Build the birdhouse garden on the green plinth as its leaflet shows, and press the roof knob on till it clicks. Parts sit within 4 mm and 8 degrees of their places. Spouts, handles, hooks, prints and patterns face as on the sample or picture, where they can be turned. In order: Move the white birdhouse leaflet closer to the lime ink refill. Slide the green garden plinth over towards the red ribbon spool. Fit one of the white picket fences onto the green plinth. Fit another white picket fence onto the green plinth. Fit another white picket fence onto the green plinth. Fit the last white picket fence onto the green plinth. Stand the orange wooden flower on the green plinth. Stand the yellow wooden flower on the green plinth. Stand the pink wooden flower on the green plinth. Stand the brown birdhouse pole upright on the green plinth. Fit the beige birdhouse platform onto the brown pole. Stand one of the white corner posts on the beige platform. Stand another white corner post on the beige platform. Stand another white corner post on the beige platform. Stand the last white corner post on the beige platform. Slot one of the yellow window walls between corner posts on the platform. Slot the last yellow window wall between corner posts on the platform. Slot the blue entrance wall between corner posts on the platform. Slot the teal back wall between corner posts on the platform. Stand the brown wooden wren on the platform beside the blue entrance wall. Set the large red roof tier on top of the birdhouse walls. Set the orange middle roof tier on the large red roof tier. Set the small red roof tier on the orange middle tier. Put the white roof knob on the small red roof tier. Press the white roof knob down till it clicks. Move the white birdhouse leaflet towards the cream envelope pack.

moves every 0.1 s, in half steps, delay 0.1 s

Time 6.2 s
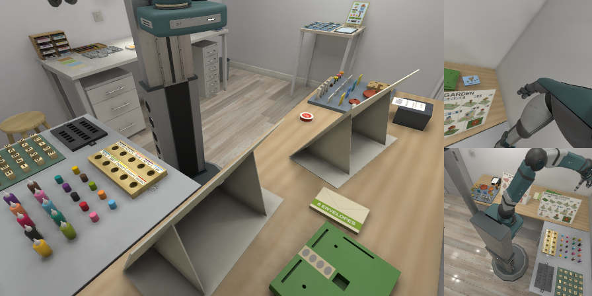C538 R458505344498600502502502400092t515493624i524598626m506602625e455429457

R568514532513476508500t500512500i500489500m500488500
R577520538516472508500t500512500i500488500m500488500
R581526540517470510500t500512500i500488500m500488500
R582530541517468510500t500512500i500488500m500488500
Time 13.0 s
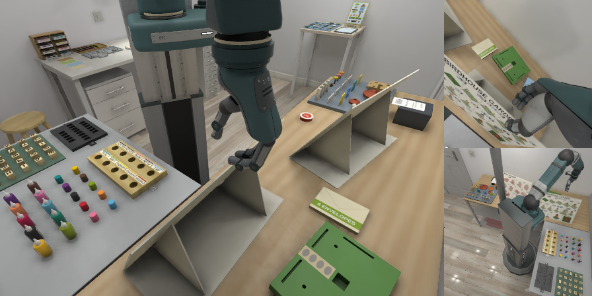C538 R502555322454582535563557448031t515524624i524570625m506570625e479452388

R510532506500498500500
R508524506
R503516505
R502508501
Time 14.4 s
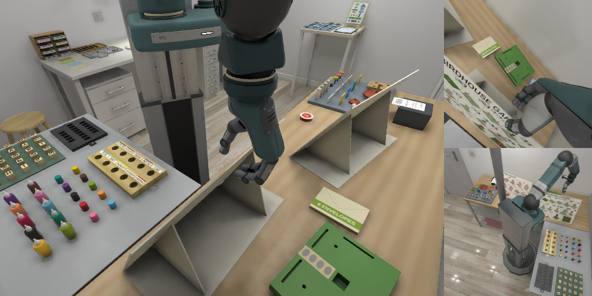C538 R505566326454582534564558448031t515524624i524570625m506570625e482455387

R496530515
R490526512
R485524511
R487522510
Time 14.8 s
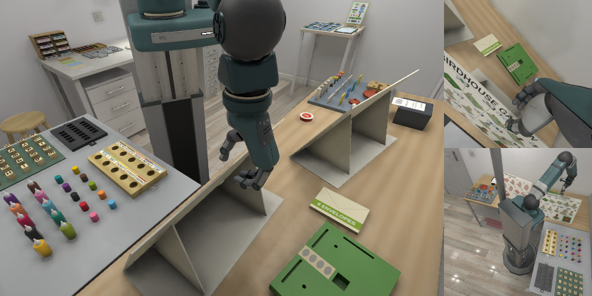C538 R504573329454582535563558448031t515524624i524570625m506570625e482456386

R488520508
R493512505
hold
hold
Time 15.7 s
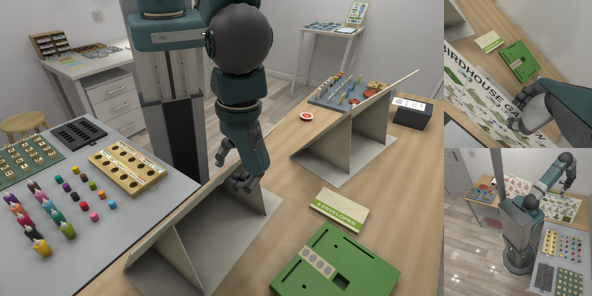C538 R502576330454582535563558448022t515528624i524566625m506564625e482457386

Rt500503500i500496500m500495500
Rt500503500i500496500m500495500
Rt500503500i500496500m500495500
Rt500503500i500495500m500495500
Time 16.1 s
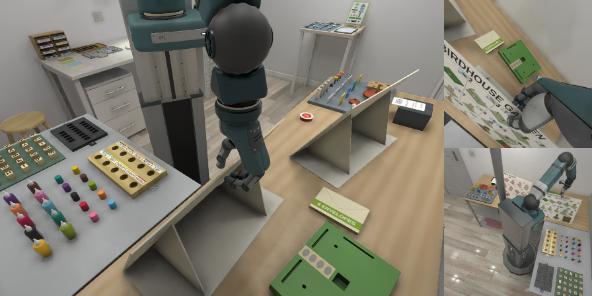C538 R502576330454582535563558448013t515532624i524561625m506558625e482457386

Rt500503500i500495500m500495500
Rt500504500i500495500m500495500
Ri500495500m500495500
Rt500504500i500495500m500499500
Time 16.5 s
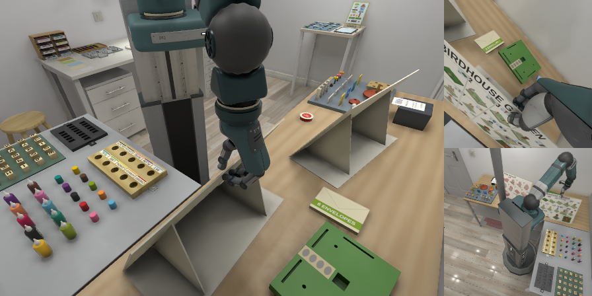C538 R502576330454582535563557448003t515536624i524555625m506553626e482457386

Rt500504500i500495500
R499500502t500502500m500501499
Rt501512496i498493497m500492496
Rt503525488i496487493m499486492
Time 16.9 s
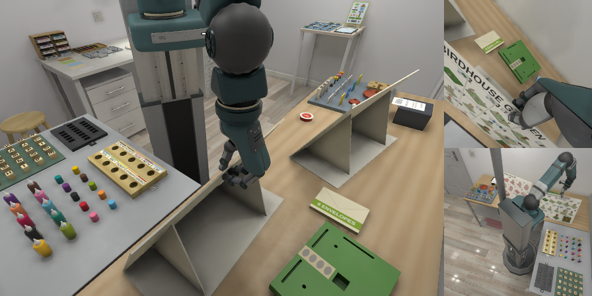C538 R502576330454582535563557448000t515538624i524552626m506553625e482457386

Rt505535480i495482490m498482489
Rm498483491
Rt504534482i495482491m497483491
Rt505533482
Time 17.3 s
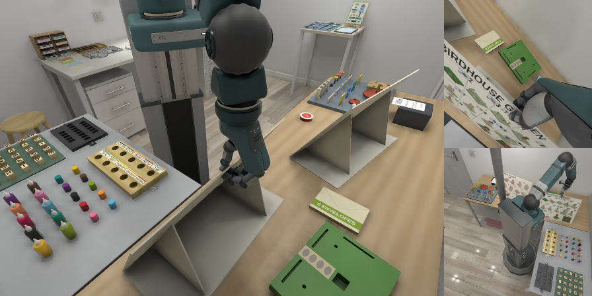C538 R502576331454582535563557448000t515540623i522552625m506551625e482457386

Rm498482490
hold
hold
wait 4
R497480500
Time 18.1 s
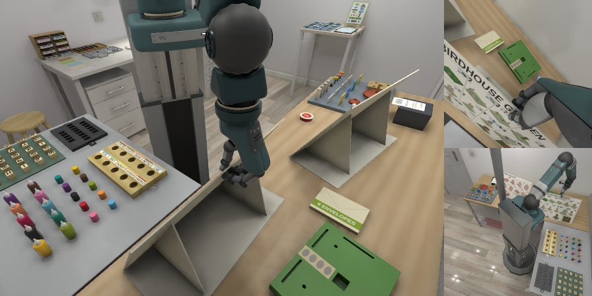C538 R502576330454582534563557448000t516539624i525551625m507551625e482457386

R497462500
R500450500
R497448497500502500500
R483450486500514500500
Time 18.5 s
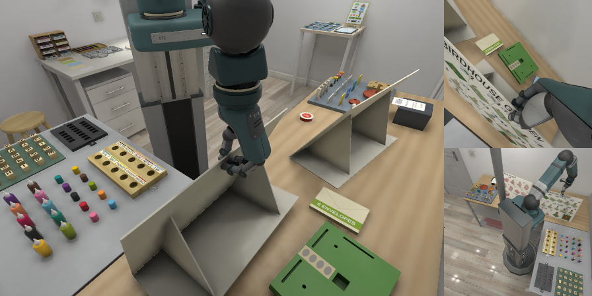C538 R502567330455582534563557447000t516539624i525551625m507551625e480452389

R465456473503526500500
R453466466503532500500
R447474463501536498500
R447478463501538498500
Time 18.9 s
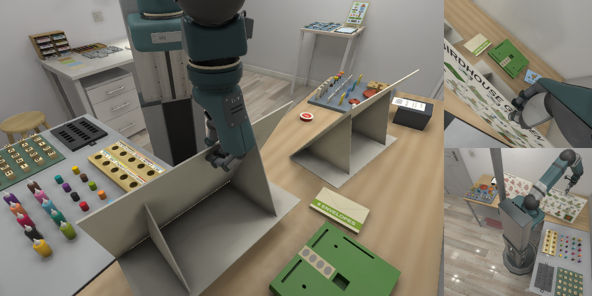C538 R493560324464582544550557435000t516539624i525551625m507551625e474450388

R446478465501538498500
R444478464501536498500
R444478464501536498500
R444478461501536498500
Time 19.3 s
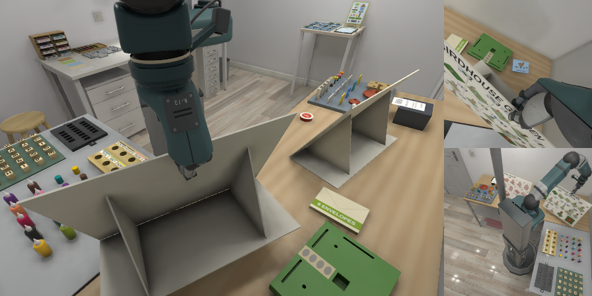C538 R482556317477582552531557424000t516539624i525551625m507551625e468452386

R444478461500538500500t505535481i494484492
R444480461500538500500
R444480461501536498500
R441482461501536498500
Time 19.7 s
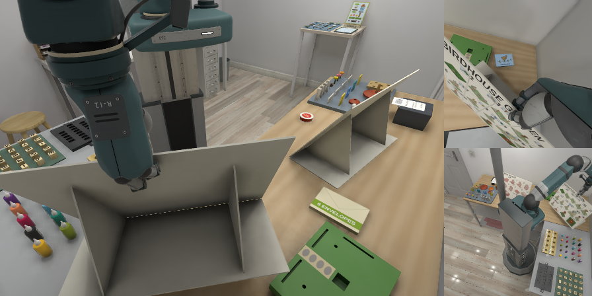C538 R471552308493582556509557418000t516539624i524551625m507551625e462455382

R441484461500536500500
R441488461500536500500
R441492458500538500500
R441496458501538498500
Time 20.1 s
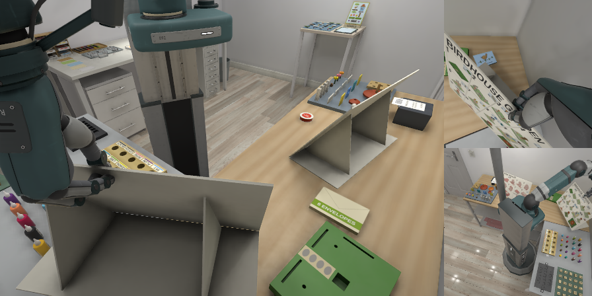C538 R459549300510582556487557419000t516539624i524551625m507550625e455461378

R441498461501536498500
R446500465500532500500
R454500471500526500500
R464500480500520500500
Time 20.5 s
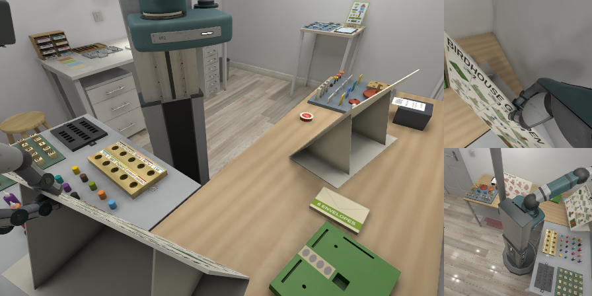C538 R448550292523582552469557424000t516539624i524551625m507550625e449470374

R476500485500514500500
R488498492
R496498499500502500500
hold
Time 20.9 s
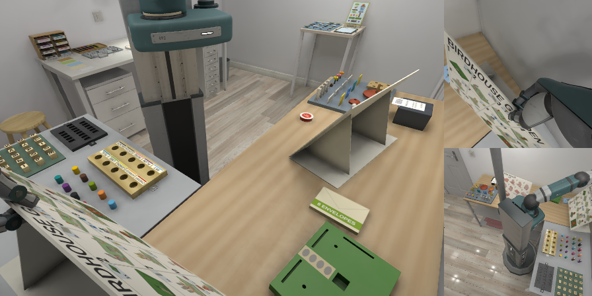C538 R445550290527582550464557426000t516539624i524551625m507551625e447472373

hold
hold
B496500500
B486500500
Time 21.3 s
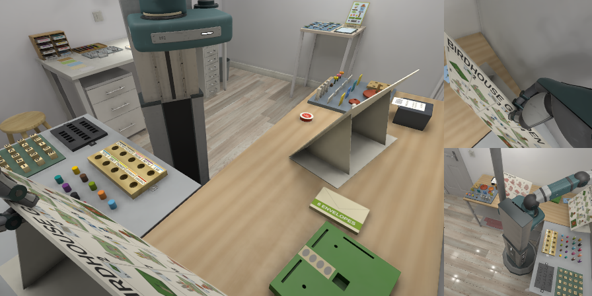C538 R444550290527582550464557426000t516539624i524551625m507551625e447472374

B472500502
B458499508
B448499511
B441498509
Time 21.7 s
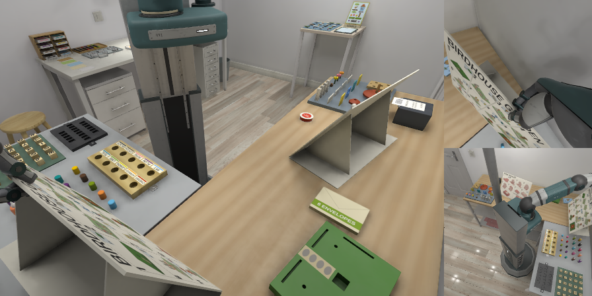C538 R437550305527582550463557426000t516539624i524551625m507550625e441472389

Rt503535481m497483489 B439498508
B440498507
B446498504
B456498503
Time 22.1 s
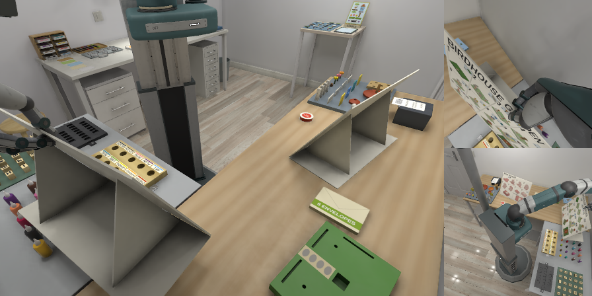C538 R430550329527582550464557426000t516539624i524551625m507550625e433472412

R503500497503500500500 B469498502
B484498501
B501498505
B519498518
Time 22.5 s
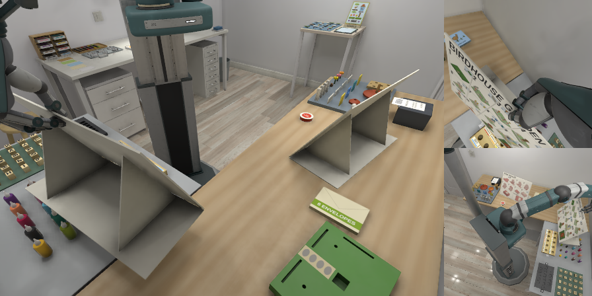C538 R429550337526582551465557426000t516539624i523551625m507550625e431473419

R504500495 B535499537
R507500495 B545500552
B547501556
R504498501 B539500548
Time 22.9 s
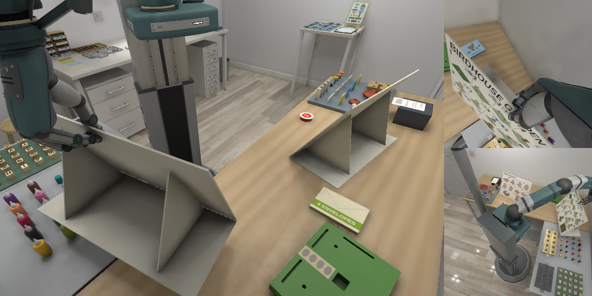C538 R459550321520582554474557422000t516539624i523551625m507550625e450473404

B525499532
R492494507 B512499510
R489492506 B515499487
B529498465
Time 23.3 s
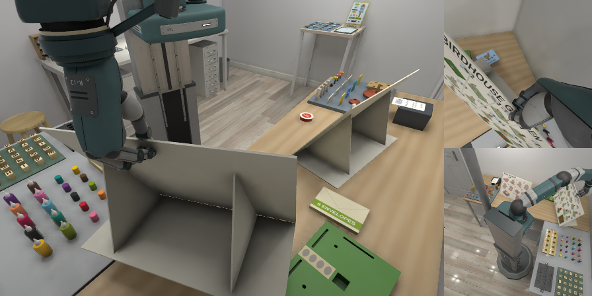C538 R469549316518582554477557421000t515539624i523551625m507551625e457473397

R496502493 B543497454
B548497454
B543498460
B529499473
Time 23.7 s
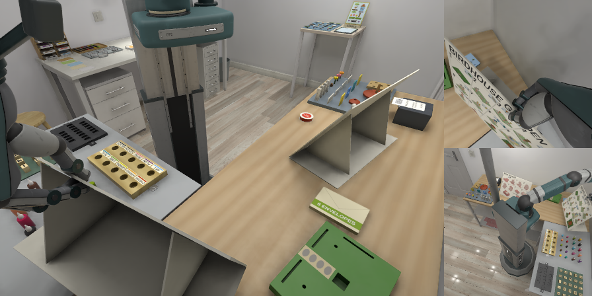C538 R451550296525582552466557426000t516538624i523551625m507551625e452473380

B512499490
R503494508
Ri496484493
hold
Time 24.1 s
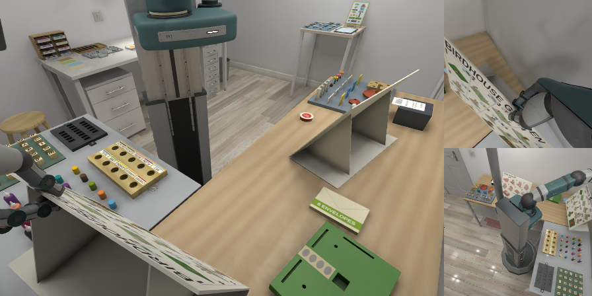C538 R451550294526582551465557426000t516539624i523551625m507551625e452473377

hold
Ri497483491
hold
hold
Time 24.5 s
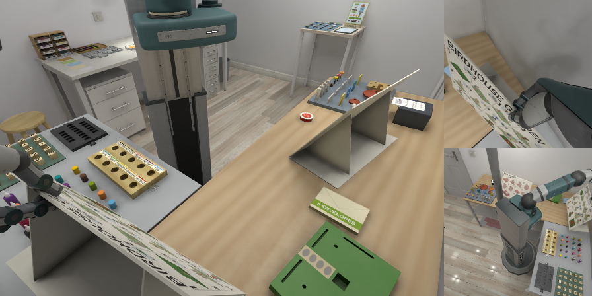C538 R450550294526582551464557426000t515539624i522551625m507551625e452473377

hold
hold
R500500500 B500500500
R501516493
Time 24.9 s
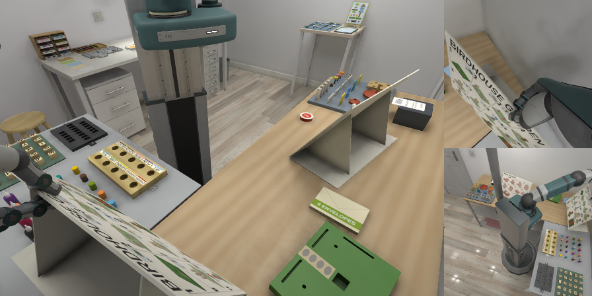C538 R450550294526582551464557426000t515539624i521552625m507550625e451473377

R503534484
R504554477
R504562477
R502552486
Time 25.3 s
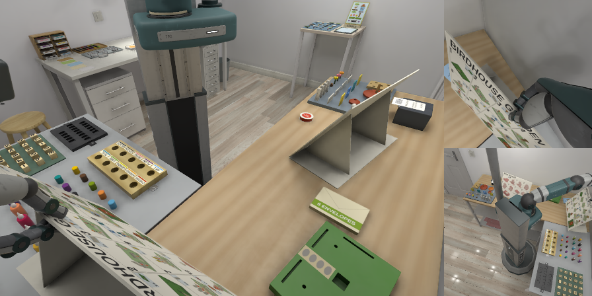C538 R450561289526582551464557426000t515539624i521552625m507550625e452486373

R501534496500498500500
R500516500
R499508502
hold
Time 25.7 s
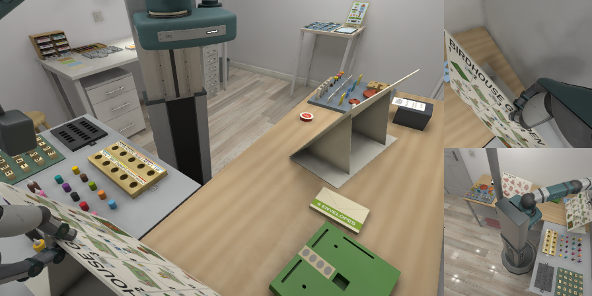C538 R450566289526582551465557426000t515539624i521552625m507550625e452491372

hold
hold
hold
hold
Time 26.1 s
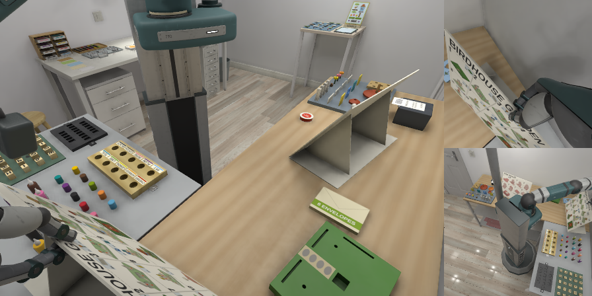C538 R450566289526582551465557426000t515539624i521552625m507550625e452491372

Rt503535481i498484492
hold
R503496503
hold
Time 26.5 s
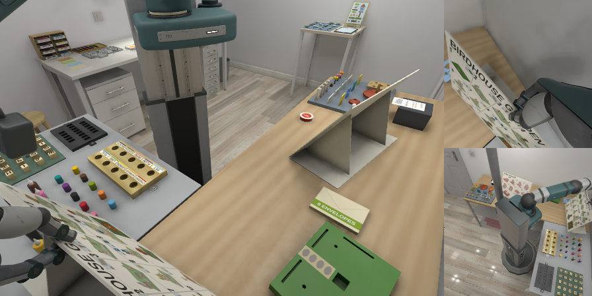C538 R450566289526582551465557426000t515539624i522552625m507550625e452491372

hold
R499498502m498482488
hold
R500500503503502500500
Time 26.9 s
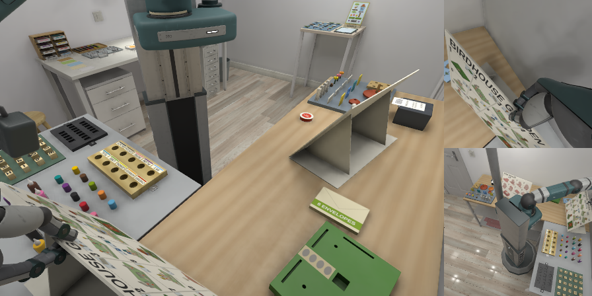C538 R450566289526582551465557426000t514539624i522552625m506550624e452490372

R509508508506504500500i498484493m499483490
R517516514510504498500
R521522518511506499500
R520522517511506499500t503534481i498482491
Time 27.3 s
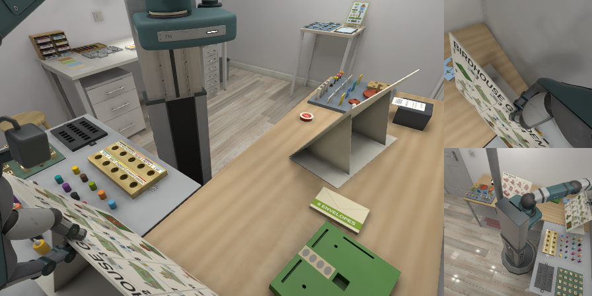C538 R453569291528579554463561430000t514539624i521552625m506550625e453493372

R514518512
R505516507i498483492
R496514505503502500500t503535481i497488494
R490512502
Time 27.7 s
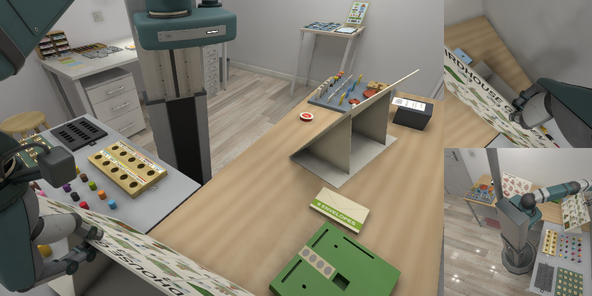C538 R455573293529577556462563433000t514538624i523551625m506551625e453497372

R487510500
R489508501500502500500
Ri496489495
hold
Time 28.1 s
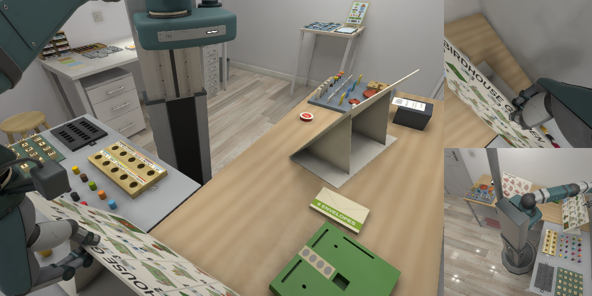C538 R453575293530577556461563433000t515539624i525551625m506550625e452499372

hold
R500500500t502527487i497491496m499487492
Rt500510497i499497499m500495498
Rt500499500i501501500m500501500
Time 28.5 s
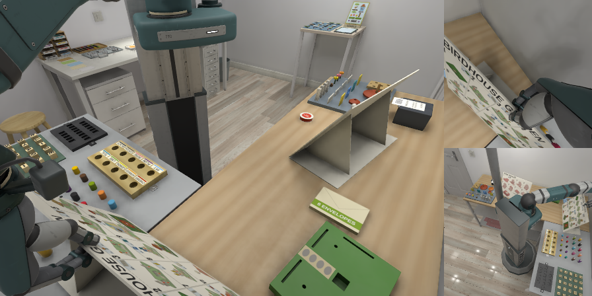C538 R453575293530577556461563433000t515538624i524552625m506551625e452499371

Rt500497500i501503500m500503500
Rt500496500i501505500m500505500
Rt500484500i502518501m500516500
Rt500487500i499518499m500519499
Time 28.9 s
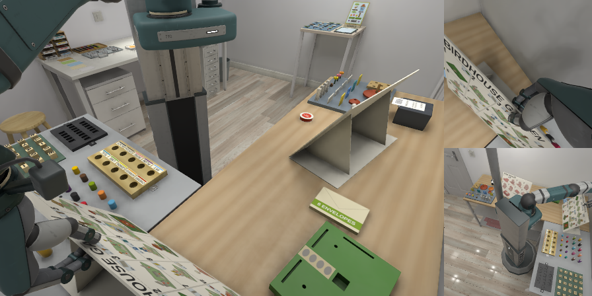C538 R453575293530577556461564433011t515532624i525559626m506558625e452499371

Rt500491500i498518498m499520499
Rt500498500i498505499m500507500
Ri499499501m500499501
hold
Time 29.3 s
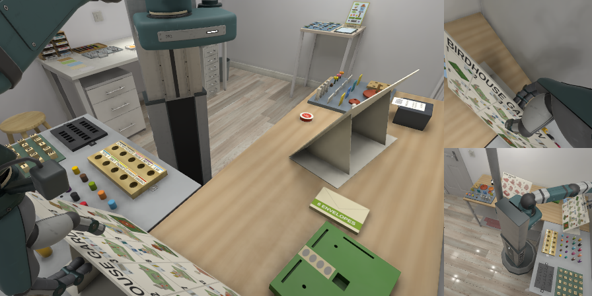C538 R453575293530577556461564433035t515523624i524573625m506573625e452499371

hold
hold
Ri500499500
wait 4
R500502500
hold
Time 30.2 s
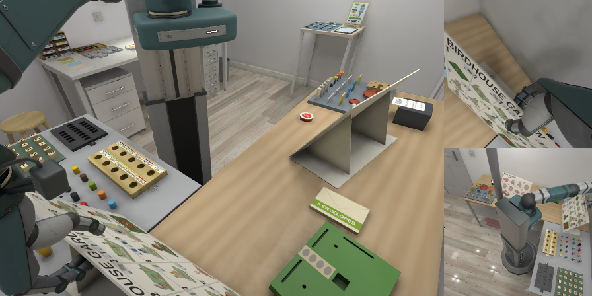C538 R453575293530577556461564433032t515523624i523570625m506570625e452500371

hold
hold
R497488492494500500500
R492476485492500501500
R488468480489500501500
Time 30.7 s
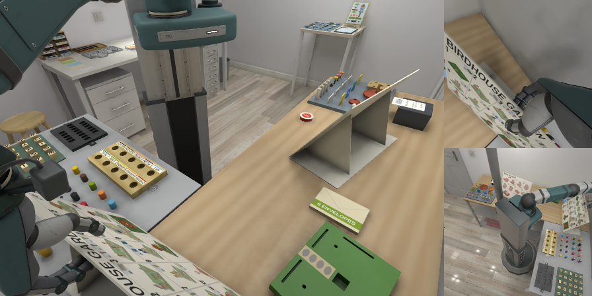C538 R452574291530579554461562432032t515523624i523570625m506570625e452497372

R487470481489500501500
R489472482489500501500
R492480488492500501500
R497488492
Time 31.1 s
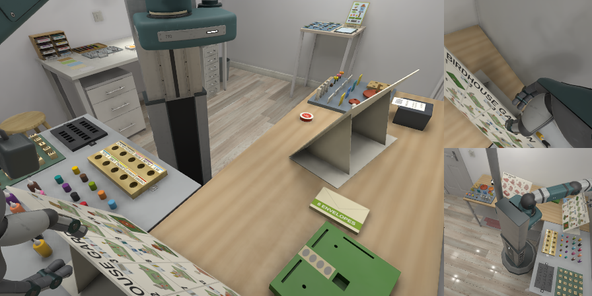C538 R450568287529583548460556427032t515523624i523570625m506570625e451492372

hold
hold
hold
hold
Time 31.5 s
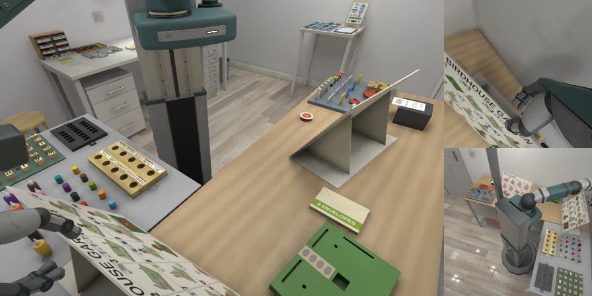C538 R450567287529583547460555427032t515523624i523570625m506570625e451492372

Rt500496501i500505501m500496498
Rt500486502i498517502m499483487
Rt500474501i496525501m499474467
Rt500471498i495529497m500480461
Rt500477496i494520496m501491468
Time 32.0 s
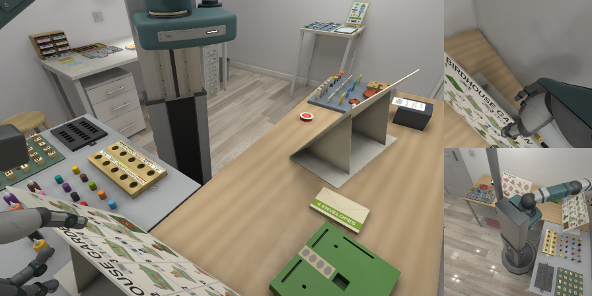C538 R450567287529583547460555427054t515501626i520595627m505545595e451492372

Rt500487497i495511497m501498480
hold
hold
Rm500500498
